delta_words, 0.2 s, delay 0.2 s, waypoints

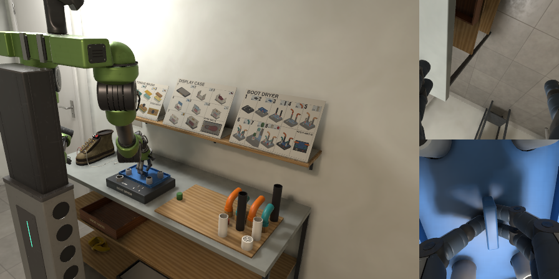R -356 822 1610, -6 100 -7, -56 -9 -82, 5, tips 0 -10 144, 12 12 146, -12 11 146. L -809 773 1515, -21 90 38, -35 29 -89, 126, tips 0 75 145, 12 -74 147, -12 -74 147. Base. Camera 1700, 1 35 94, 100 -4 0

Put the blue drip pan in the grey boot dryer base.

R down 5 tipaway 0 close 5t500509495i500491496m500491496 L right 0 cw 1 B500500500
